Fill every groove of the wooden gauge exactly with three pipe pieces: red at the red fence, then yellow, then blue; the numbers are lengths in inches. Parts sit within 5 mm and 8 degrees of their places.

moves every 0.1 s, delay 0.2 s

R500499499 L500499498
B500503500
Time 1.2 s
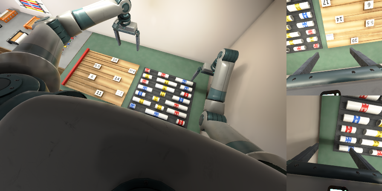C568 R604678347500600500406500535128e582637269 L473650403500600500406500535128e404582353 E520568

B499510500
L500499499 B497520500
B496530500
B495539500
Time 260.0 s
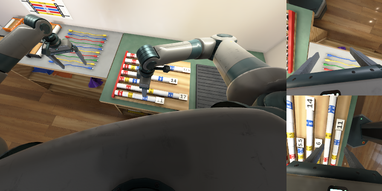C568 R503646324500600500482500402103e585586347 L387650363500600500402500479128e356582284 E488568

R513492555
R511497546
R509499534
R505499519
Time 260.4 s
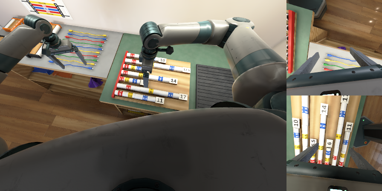C568 R506640342501600500481500402128e591578348 L387650363500600500402500479128e356582284 E488568

hold
hold
hold
hold
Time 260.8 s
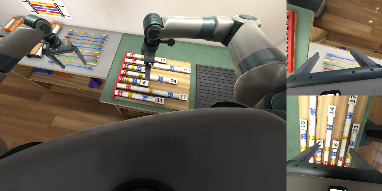C568 R508640349501600500481500402128e592577348 L387650363500600500402500479128e356582284 E488568

hold
hold
hold
hold
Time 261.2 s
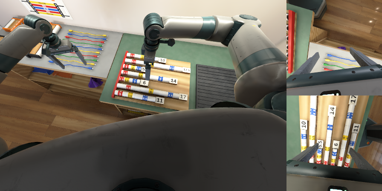C568 R508640349501600500481500402128e592577348 L387650363500600500402500479128e356582284 E488568

hold
hold
hold
hold
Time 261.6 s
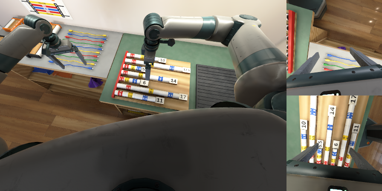C568 R508640349501600500481500402128e592577348 L387650363500600500402500479128e356582284 E488568

done
